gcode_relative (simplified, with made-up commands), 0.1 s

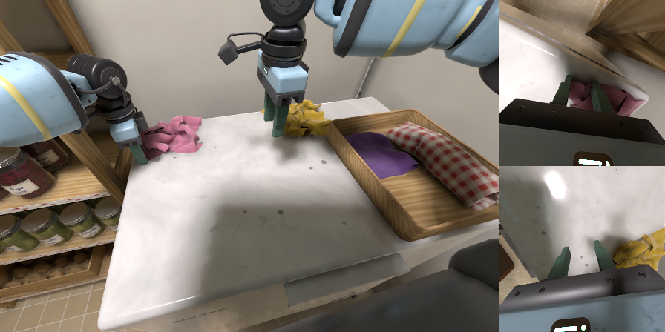R 530 -159 143, 1 1 -100, 100 -1 1, 44. L 654 155 13, 0 1 -100, 98 20 0, 36. Base. Camera 211 -21 391, 65 -18 -74, -26 -96 0

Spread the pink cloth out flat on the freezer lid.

T2 G91 G1 X-0.4 Y0.3 Z0.0 A0.1 B0.1 C0.0 S33.8
